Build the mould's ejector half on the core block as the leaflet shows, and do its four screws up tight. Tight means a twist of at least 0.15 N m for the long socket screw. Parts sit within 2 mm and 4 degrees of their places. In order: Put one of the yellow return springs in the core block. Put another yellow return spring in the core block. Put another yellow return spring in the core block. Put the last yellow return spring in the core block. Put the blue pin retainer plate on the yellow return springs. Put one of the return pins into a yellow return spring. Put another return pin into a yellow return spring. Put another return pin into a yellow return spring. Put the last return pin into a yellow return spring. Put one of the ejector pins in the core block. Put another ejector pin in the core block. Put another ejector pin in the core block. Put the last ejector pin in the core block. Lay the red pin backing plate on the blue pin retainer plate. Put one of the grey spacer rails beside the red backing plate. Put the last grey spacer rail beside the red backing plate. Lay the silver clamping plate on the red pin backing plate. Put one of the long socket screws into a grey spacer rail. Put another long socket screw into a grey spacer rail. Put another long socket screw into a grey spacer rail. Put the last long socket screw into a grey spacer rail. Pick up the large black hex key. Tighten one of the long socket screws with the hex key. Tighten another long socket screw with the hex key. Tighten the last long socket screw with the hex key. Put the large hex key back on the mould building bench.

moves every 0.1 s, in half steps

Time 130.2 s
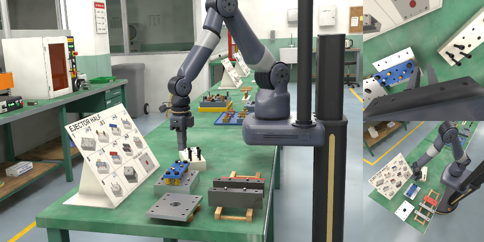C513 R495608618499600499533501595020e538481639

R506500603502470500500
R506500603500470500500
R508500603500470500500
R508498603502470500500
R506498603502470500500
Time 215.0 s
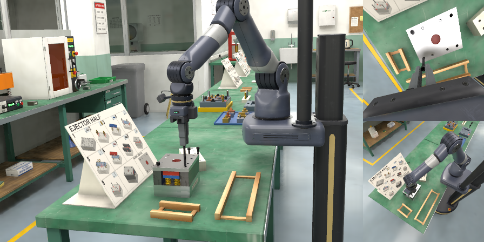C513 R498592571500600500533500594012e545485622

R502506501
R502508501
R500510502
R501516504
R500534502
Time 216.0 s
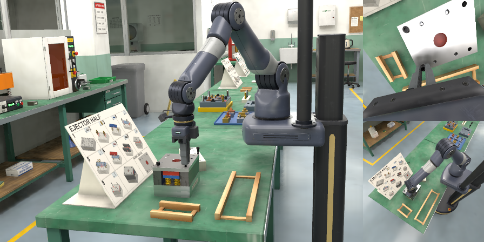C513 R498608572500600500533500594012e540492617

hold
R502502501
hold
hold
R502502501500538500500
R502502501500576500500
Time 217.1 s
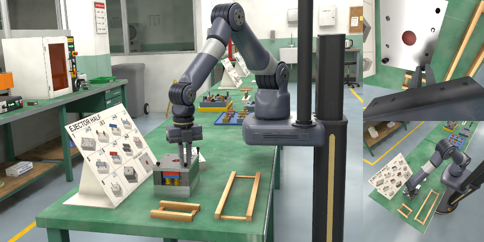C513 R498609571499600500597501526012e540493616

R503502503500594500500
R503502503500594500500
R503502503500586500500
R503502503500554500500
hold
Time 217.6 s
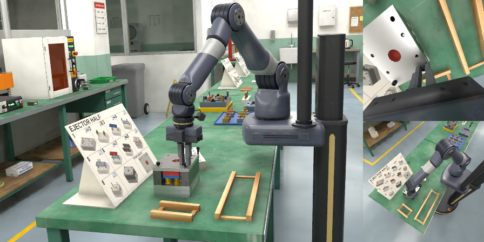C513 R497609571499600500588501452012e540493616

hold
hold
R503502503501500498515
R503502503501500498507
R502500501
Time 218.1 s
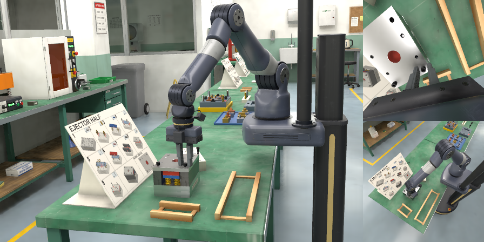C513 R498610572500600501588500452019e540493616

hold
hold
hold
R501474504500498500500
R500452510500494500500
R502458543498482500505
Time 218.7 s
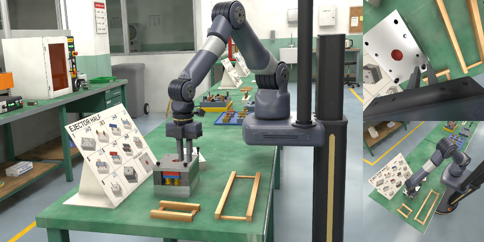C513 R498604572500600501589500454019e541490618

R506478579500470500500
R507494601500466500500
R507506607500468500497
R507510609500468500500
R507510609500468500500
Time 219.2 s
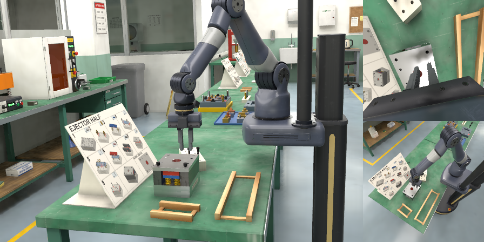C513 R499603598500600500598500482021e542481632

R508510611500468500500
R508510611502468500500
R508510611502468500500
R509512609500468500500
R508514605500468500500
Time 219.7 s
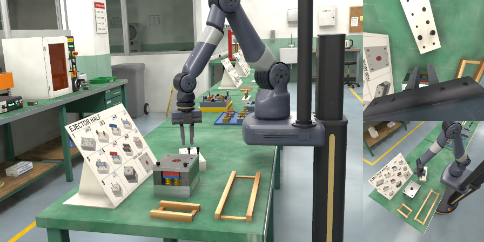C513 R500607628500600500599500513021e540476646

R506516597502468500500
R506526568502474500500
R504532534500482500500
R501522514500490500500
hold
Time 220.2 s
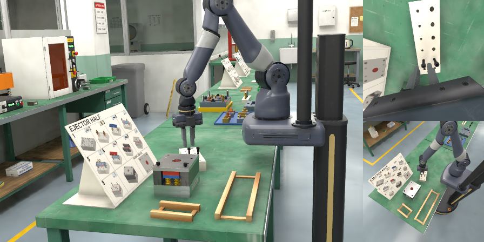C513 R501613644500600500595500533021e535478653

hold
R502498500
hold
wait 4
R502508500
R502516500
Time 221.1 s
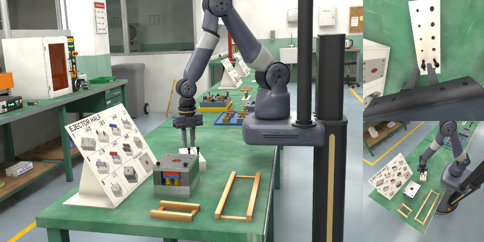C513 R501615643500600500595500533021e535479653

R500516502
R500514502
R502508501
hold
hold
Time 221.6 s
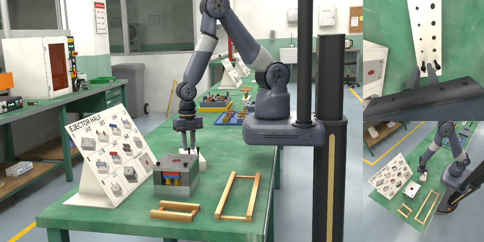C513 R501617644500600500595500533021e532481652

R500498502500500500479
hold
hold
hold
hold
hold
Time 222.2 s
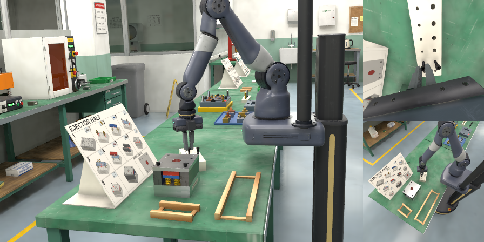C513 R501617644500600500595500533012e532481652

R502474501
R502446501500498500500
R502418501500492500500
R499404496500484500500
R486408477500474500500
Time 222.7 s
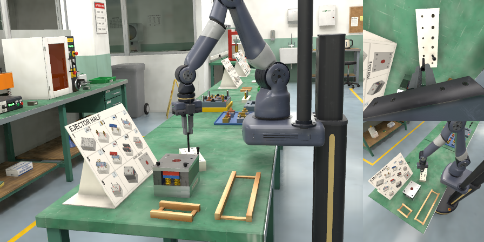C513 R501601643500600500592500539012e545471655

R474426451500468500500
R462448427500466500500
R453466412500466500500
R450474407500468500500
R451476407500468500500
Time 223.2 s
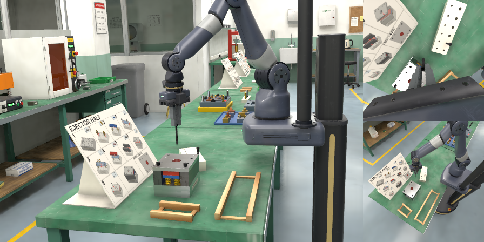C513 R489586620500600501574500567012e547472648

R455488414498468500500
R460502425498468500500
R477524456498478500500
R495536487498490500500
R500526502
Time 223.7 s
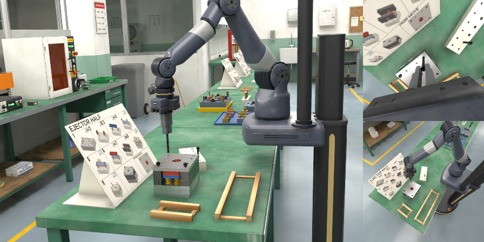C513 R482590607500600500559500581012e540479640

hold
hold
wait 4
R504502501
R504506501
R502506501
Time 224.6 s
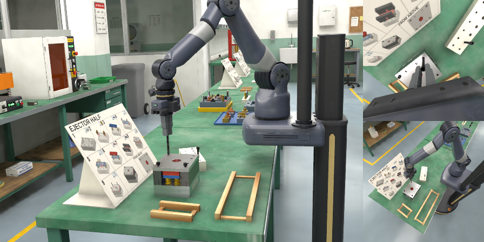C513 R483592607500600500559500581012e539479639

R502506501
R502510501
R502516501
R500532502
R500550502
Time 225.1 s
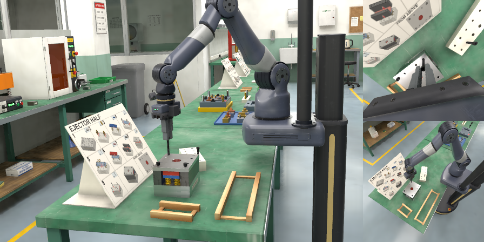C513 R483596607500600500559500581012e537482638

R502558501
R502552501
R502536501
R502520501
R502508501
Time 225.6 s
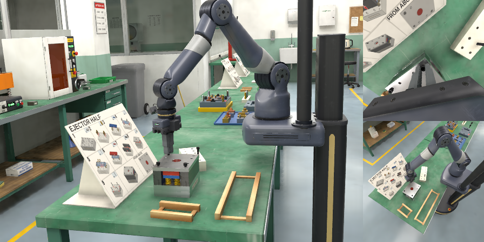C513 R483609607500600500559500581012e532487635

R502502501
hold
hold
R502502501500538500500
R502502501500576500500
R502502501500590500500
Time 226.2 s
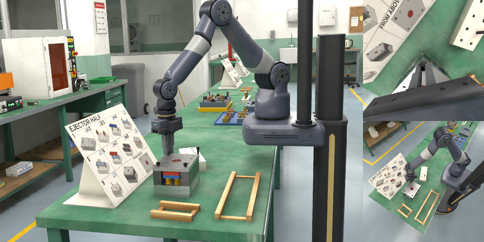C513 R482609607499600500574500568012e531488635

R502502501500592500500
R502502501500594500500
R505502503500592500500
R505502503500592500500
R505500503500594500500
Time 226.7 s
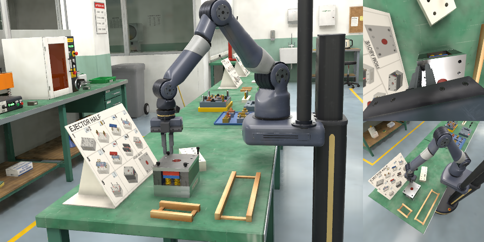C513 R482609607499600500598500479012e531488635

R505500503502594500500
R505500503502586500500
R507500503500554500500
hold
hold
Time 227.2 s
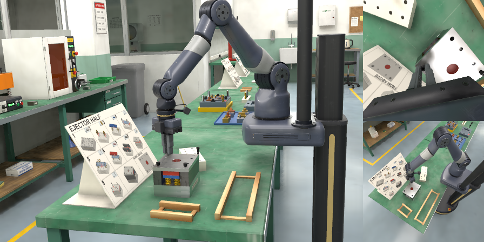C513 R482609607499600500570501429012e531488635

hold
R507500503501502498514
R507500503501502498507
R502500501500500500500
hold
